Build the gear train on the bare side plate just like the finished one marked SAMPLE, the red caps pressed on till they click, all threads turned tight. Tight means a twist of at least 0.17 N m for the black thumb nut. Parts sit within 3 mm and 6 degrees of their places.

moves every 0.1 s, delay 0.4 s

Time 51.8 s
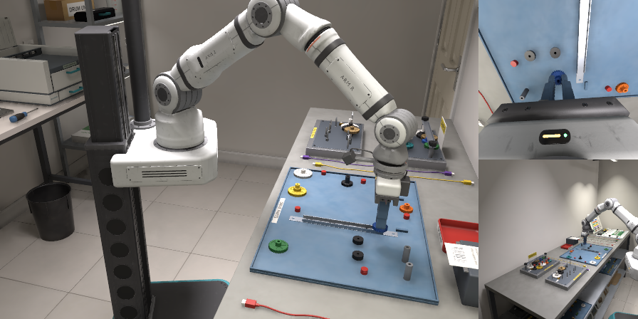C525 R584633460500600500528500596013e521523510

R506499555
R506499554
R506500554
R506500554
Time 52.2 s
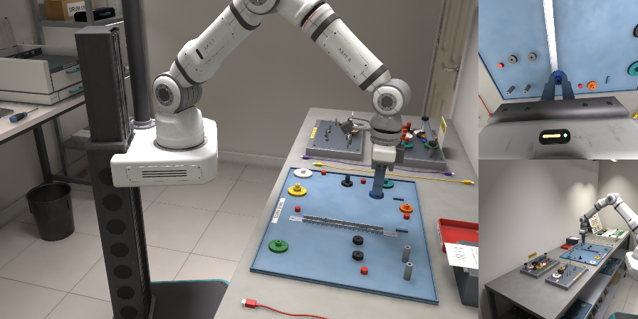C525 R586626482500600499528501596013e520515522

R506500554
R506499554
R505499554
R506500554
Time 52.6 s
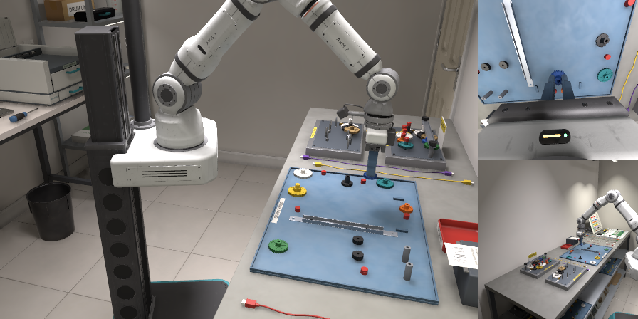C525 R589626506500600500528500596013e520510534

R506500554
R506500554
R506499554
R506499554
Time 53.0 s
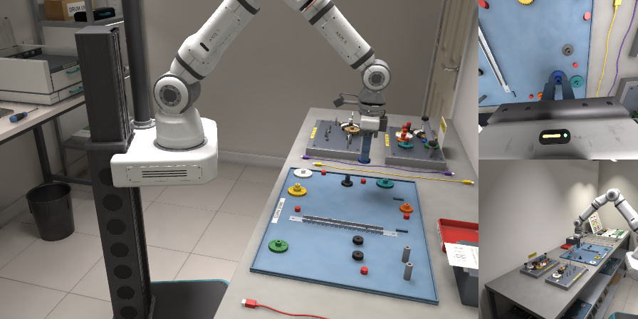C525 R591626529500600500528500596013e521509545

R506500554
R506500554500500500500
R506500554
R506500554
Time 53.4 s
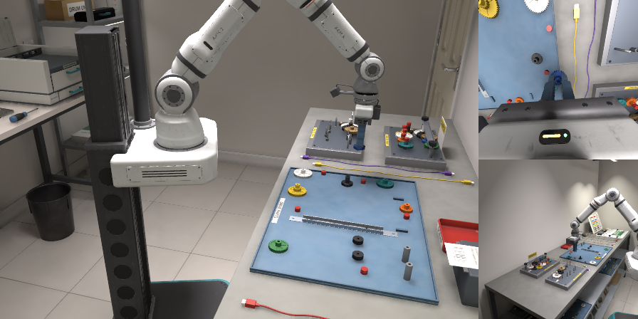C525 R594626553500600500528500596013e522509557

R506500554
R506500553
R505501551
R504506541
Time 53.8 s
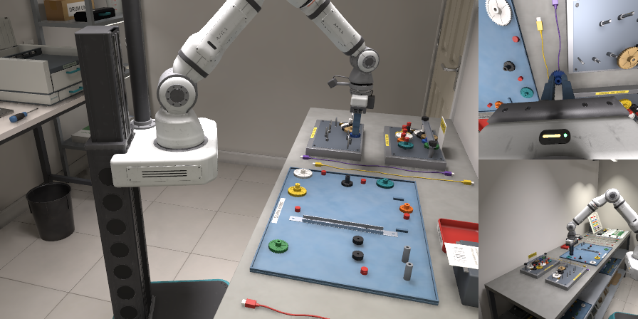C525 R597626577500600499528501596013e524511568

R503512530
R502514516
R501512505
R500507500
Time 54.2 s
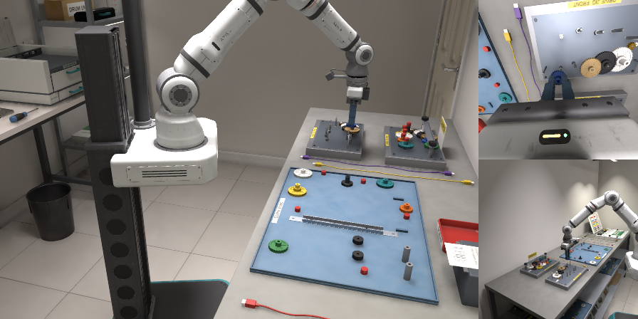C525 R599626600500600499528501596013e526516579

hold
hold
R500499500
hold
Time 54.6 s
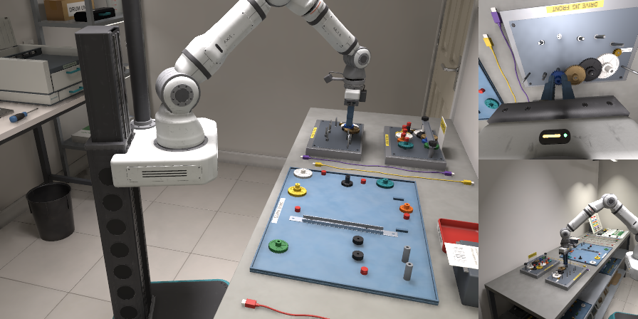C525 R600632606500600500528500596013e528519581

hold
R500500500
R500502500
R500504500
R499504500
R499504500
R500505500
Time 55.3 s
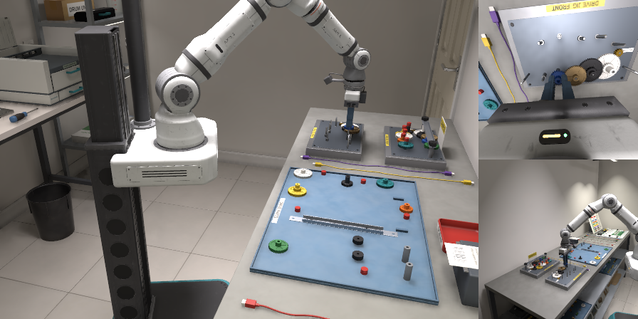C525 R600632606500600500528500596013e529519581

R500505500
R500505500
R500505500
R500505500
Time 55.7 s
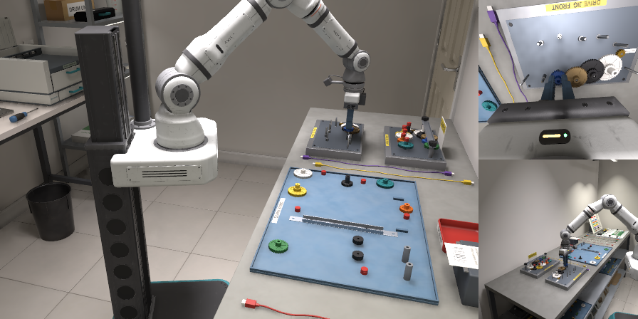C525 R599634606500600500528500596013e529520582

R500505500
R499505500
R499504500
hold
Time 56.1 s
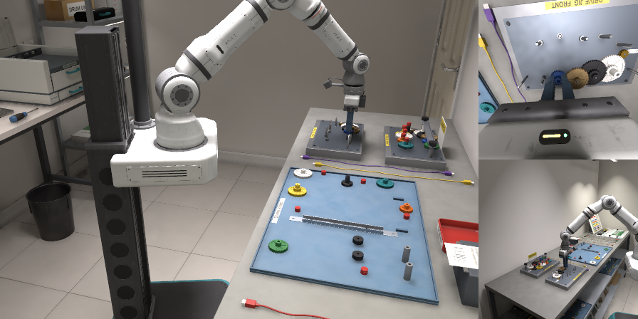C525 R600636606500600500528500596013e530521582

hold
R500500500500500500514
hold
hold
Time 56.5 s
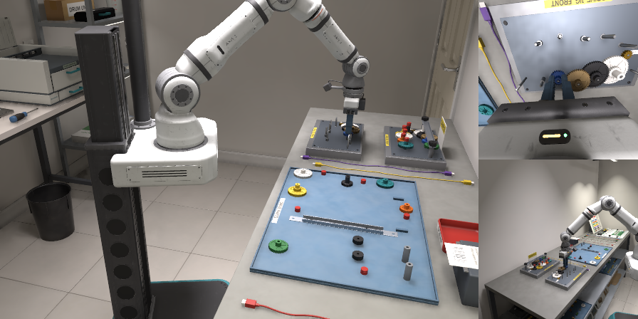C525 R600638606500600500528500596013e531522582

hold
hold
hold
hold
R499490500
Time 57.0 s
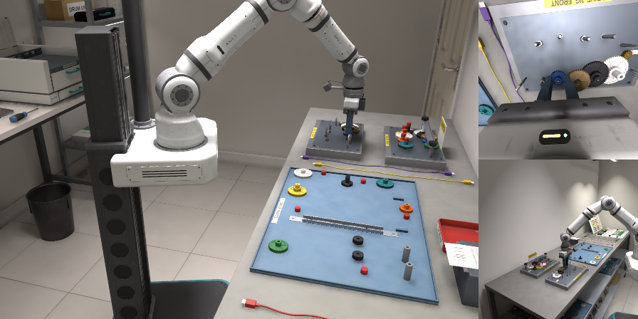C525 R600638606500600500528500596027e531522582

R498481497
R492477485
R486479472
R481486461
R477494454
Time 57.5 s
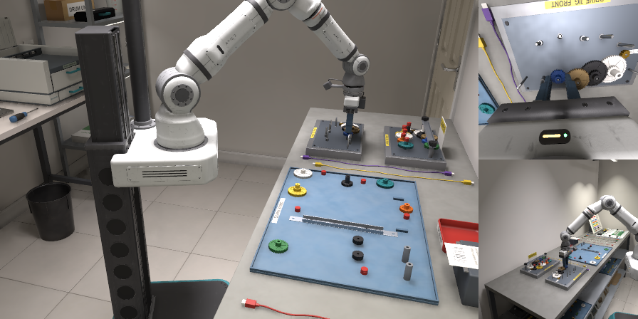C525 R599634605500600500528500596027e529520581

R475499451
R475500451
R475500451
R475499451
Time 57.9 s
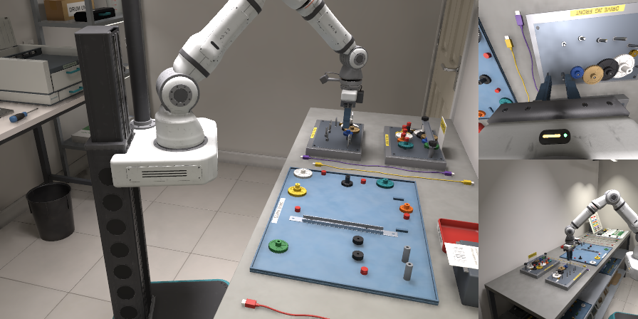C525 R592628590501600500528500596027e522510572

R475499452
R476500452
R476500452
R476500451
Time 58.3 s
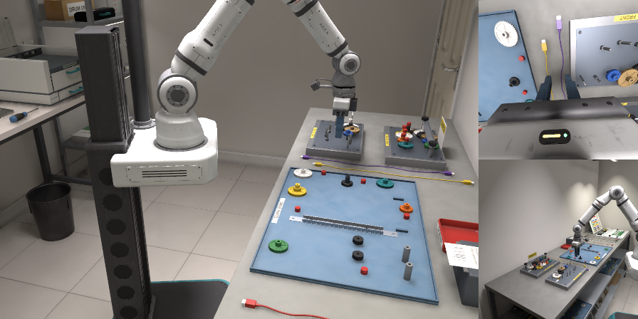C525 R581628568500600500528500596027e515504562

R475499451
R475500452
R476500452
R476500451
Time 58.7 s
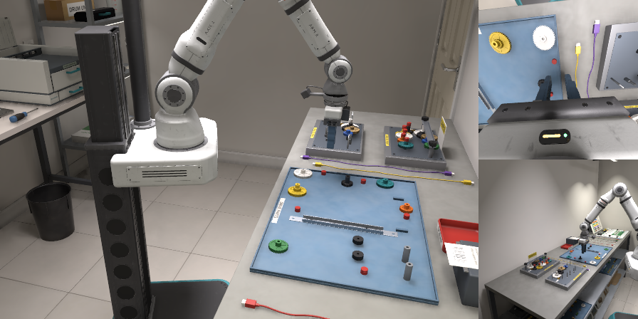C525 R570628547501600500528500596027e509500552

R476499451
R476499452
R477500452
R477500451
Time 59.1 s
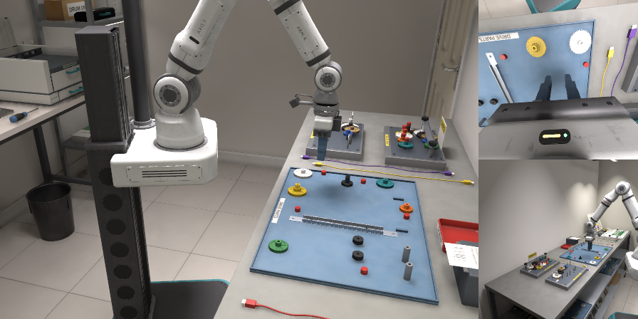C525 R560628525500600500528500596027e503498542

R477500450
R476500451
R476500451
R477501451500500500500
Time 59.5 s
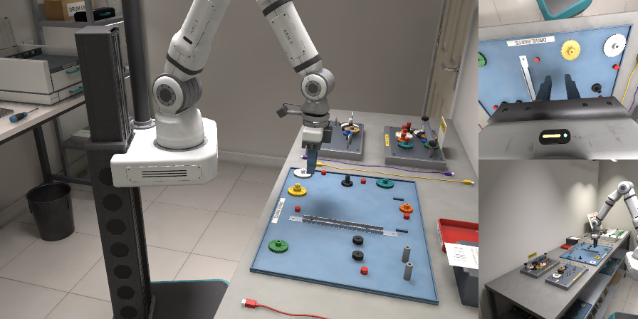C525 R549628504500600500528500596027e499497533

R477503451
R476505451
R477510452
R479515456
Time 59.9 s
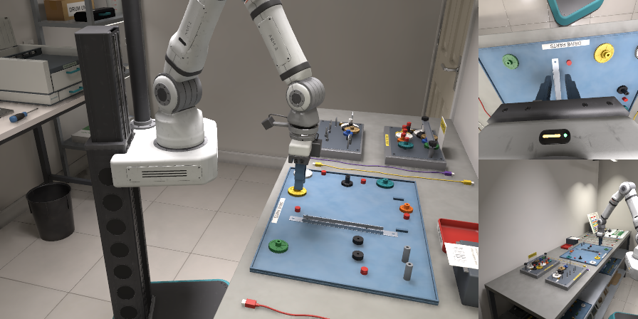C525 R539628482501600500528500596027e494499523

R484520466
R490522477
R495520488
R499514495
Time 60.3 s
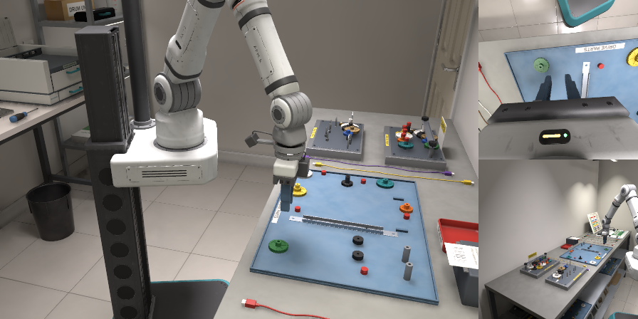C525 R529633462501600501528499596027e492503510

R500507499
hold
hold
hold
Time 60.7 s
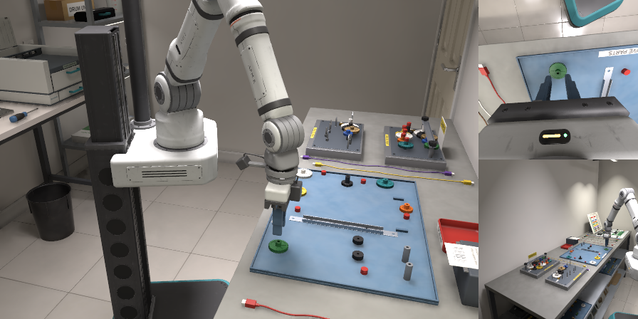C525 R526641455500600500528500596027e494509503

R500506500
R501513500
R501517500
R500516500
R499511500
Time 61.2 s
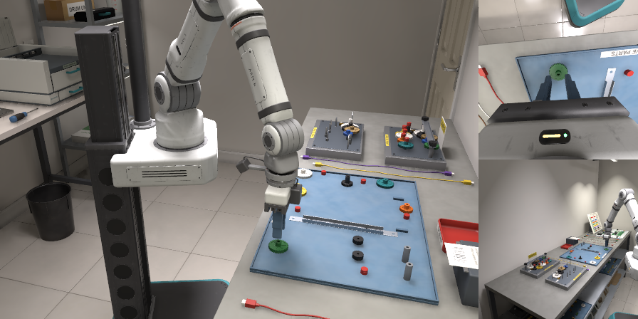C525 R526642456500600500528500596027e494510502

R500505500
R500502500
hold
hold
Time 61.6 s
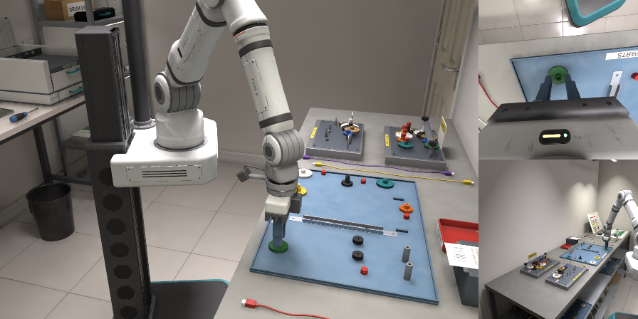C525 R526649456500600500528500596027e497513499

R500499500500500500473
hold
hold
R500500500
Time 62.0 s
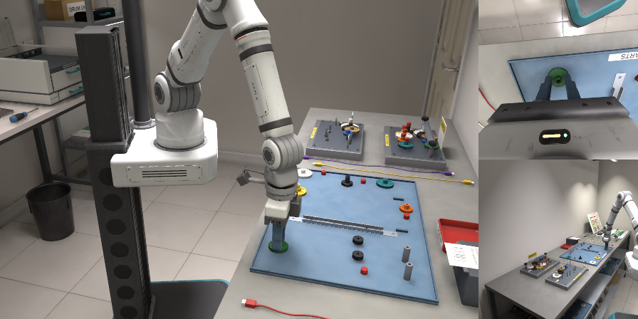C525 R526649455500600500528500596027e497514499

hold
hold
hold
hold
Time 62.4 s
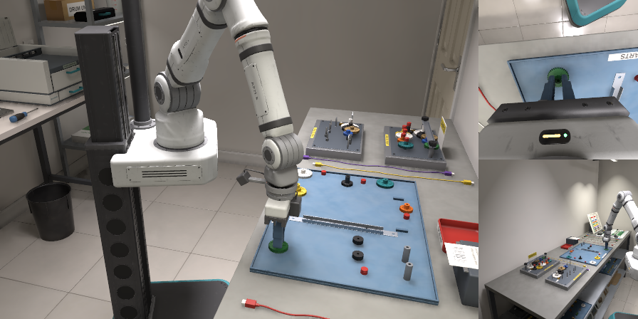C525 R526649455500600500528500596013e497513499

R500489500
R500477501
R502464504
R505458510
R512461522
R518469534
R522480542
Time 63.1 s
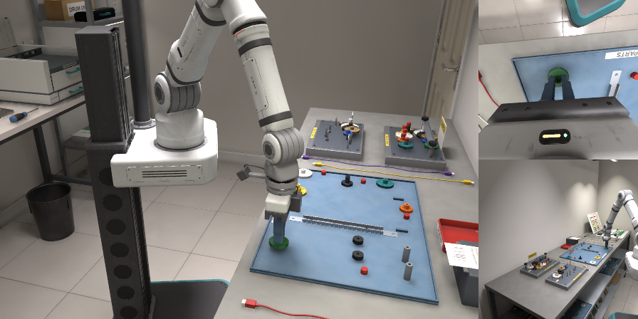C525 R526643456500600500528500596013e494508504

R524489545
R525496546
R525499547
R525500548
